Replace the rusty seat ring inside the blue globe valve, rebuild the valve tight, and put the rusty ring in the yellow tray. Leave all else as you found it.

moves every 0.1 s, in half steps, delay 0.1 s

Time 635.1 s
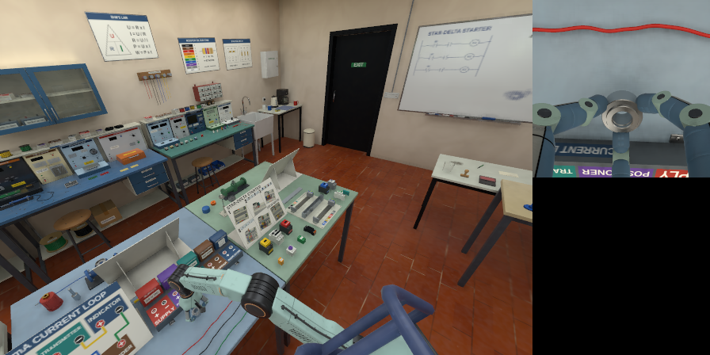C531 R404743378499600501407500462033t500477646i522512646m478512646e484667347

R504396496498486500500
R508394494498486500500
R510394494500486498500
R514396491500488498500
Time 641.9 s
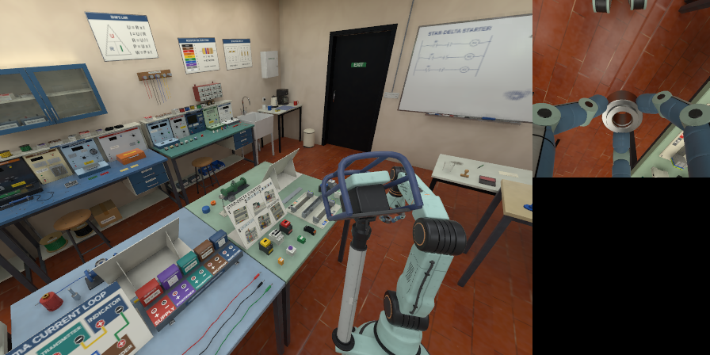C531 R641688450500600501428500570033t500477645i522513646m479513646e620629365

B529491487
B534489484
B540487481
B545485478
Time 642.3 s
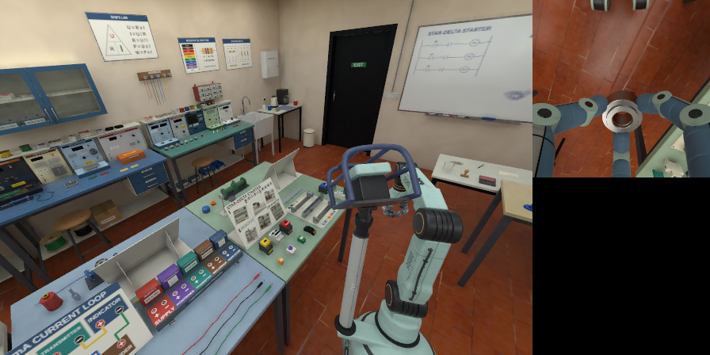C531 R651688460500600501431500573033t500477645i522513646m479513646e626629375

B550484476
B554483475
B558481473
B560480472
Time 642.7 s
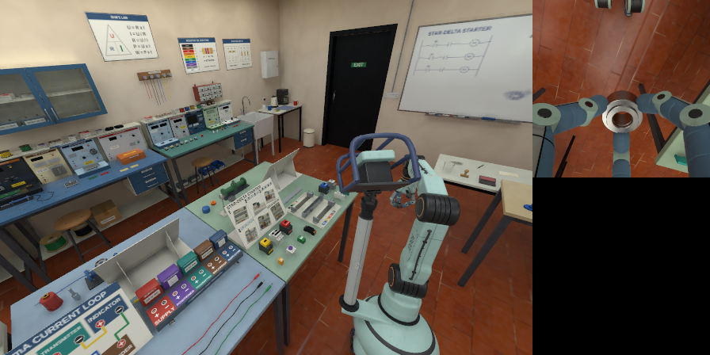C531 R671688478501600501437500578033t500477645i522513646m479513646e639629394

B563479470
B566478469
B567477468
B568477468
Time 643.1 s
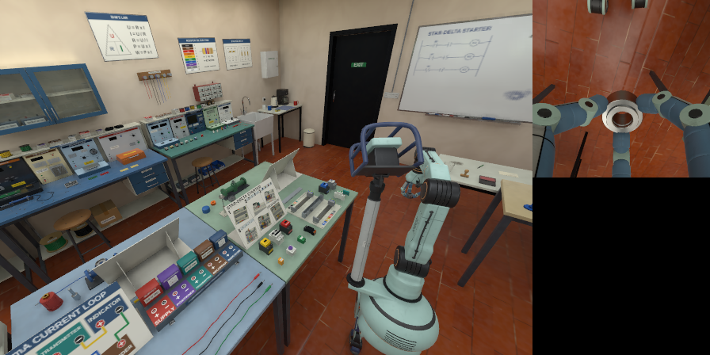C531 R697688498500600501444500583033t500477645i522513646m479513646e657629416

B569477467
B569477468
Ri468484478m530483480 B568478468
B566478469
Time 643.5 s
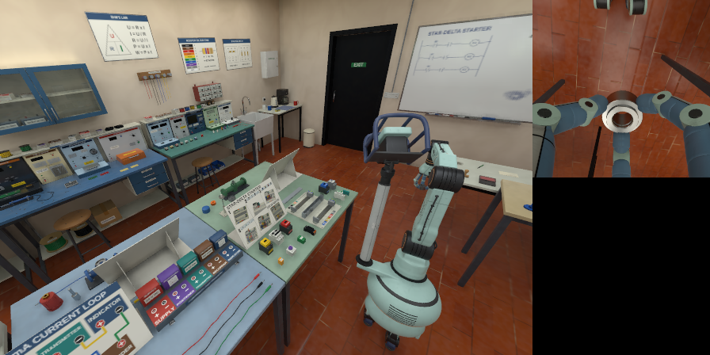C531 R727688516501600501453500588033t500477645i522513646m479513646e679629439

B563479470
B562480471
B558481472
Ri469483479m532485480 B554482474
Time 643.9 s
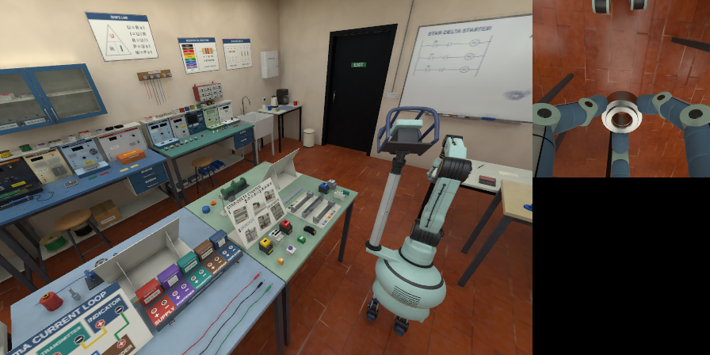C531 R756688530501600501461500592033t500477646i521513645m478512646e702629458

B550484477
B545485479
B540487481
B534489484
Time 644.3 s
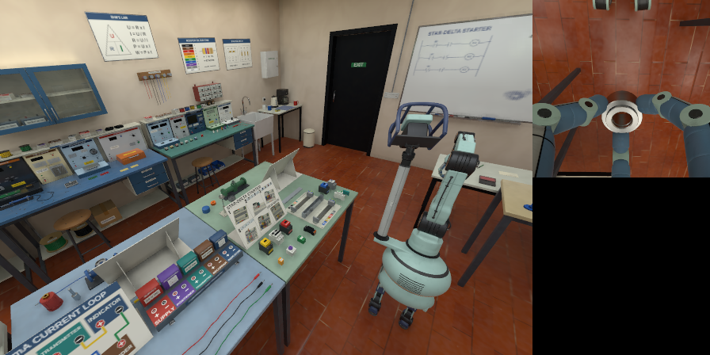C531 R780688539500600500467500595033t500477646i521513645m478512646e721629471

B529491487
B523493489
B517495492
B510497495
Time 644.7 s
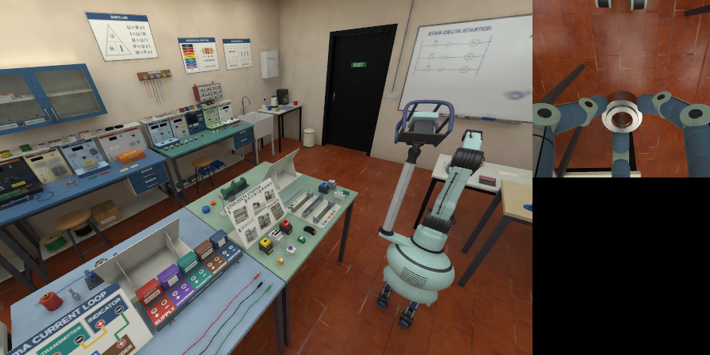C531 R793688543500600500471500596033t500477646i521513645m478512646e733629478

hold
hold
hold
hold
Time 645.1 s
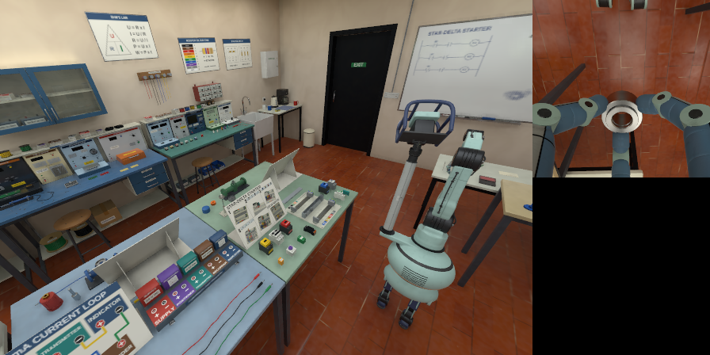C531 R794688543501600500472500596033t500477646i521513645m478512646e735629480

hold
hold
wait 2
B502500501
B505500504
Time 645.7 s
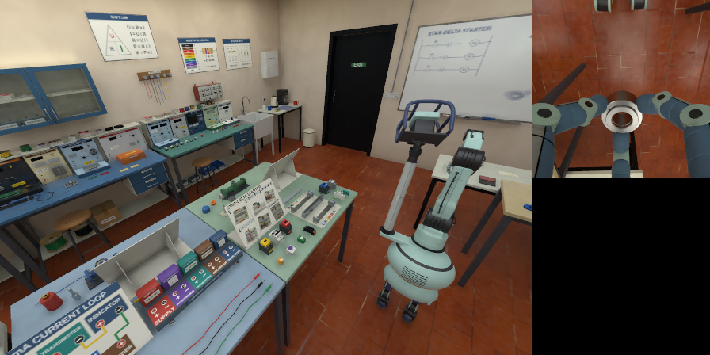C531 R794688543501600500472500596033t500477646i521513645m478512646e735629480

B509500506
B513501508
B516501510
B519501513
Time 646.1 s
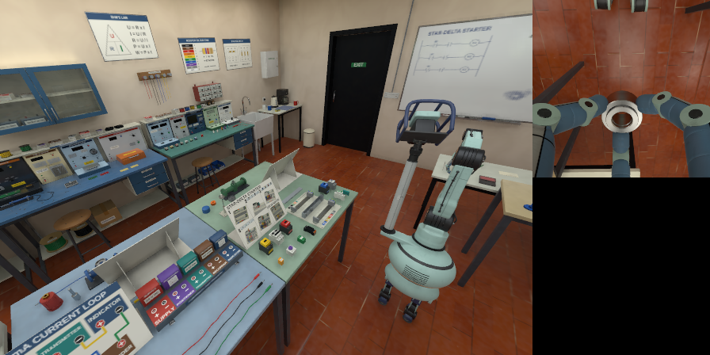C531 R796688548501600500470500595033t500477646i521513645m478512646e737629482

B523501515
B526501518
B529502520
B533502522
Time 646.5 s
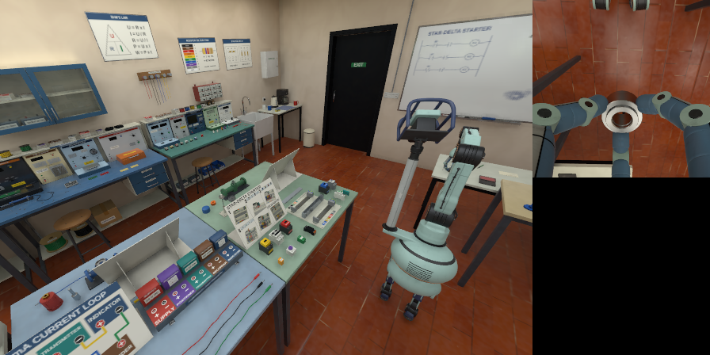C531 R799688558501600500465500594033t500477646i521513645m478512646e744629490

B536502523
B539502526
B542503528
B544503530
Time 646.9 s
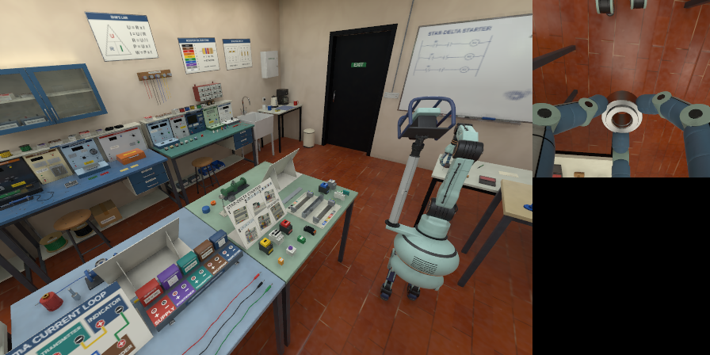C531 R804688575501600501458500591033t500477646i521513645m478512646e753629502

B547503532
B550503533
B553504535
B556504537
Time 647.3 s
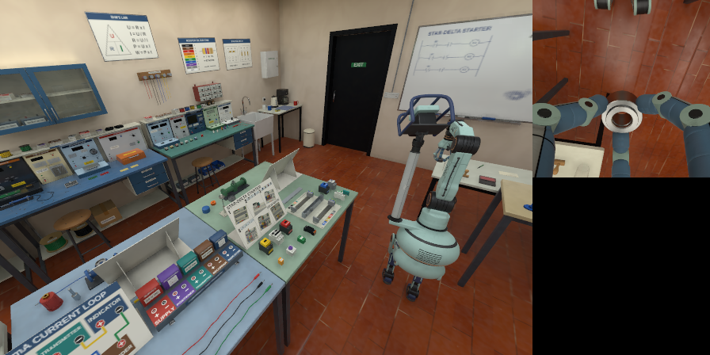C531 R808688598501600501449500586033t500477646i521513645m478512646e764629519

B558504539
B560505540
B562505541
B564505542
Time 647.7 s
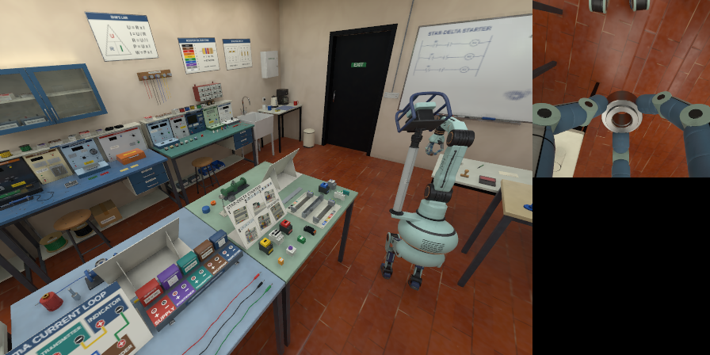C531 R809688626500600501440500580033t500477646i521513645m478512646e775629542

B566505544
B567505545
B569506546
Rt500522490i469483479m532486480 B571506547
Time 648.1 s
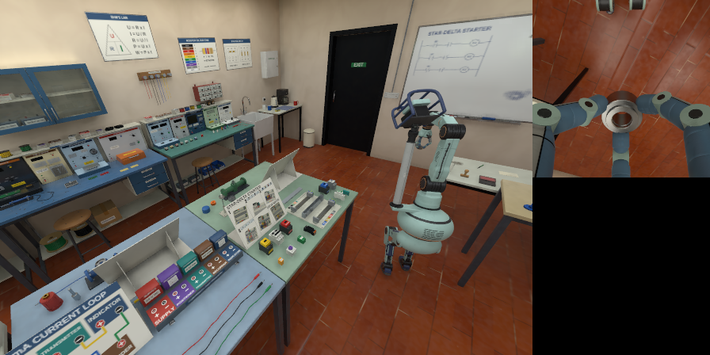C531 R807688657500600501429500571033t500477646i521513645m478512646e784629569

B571506548
B573506549
B574506549
B574506549
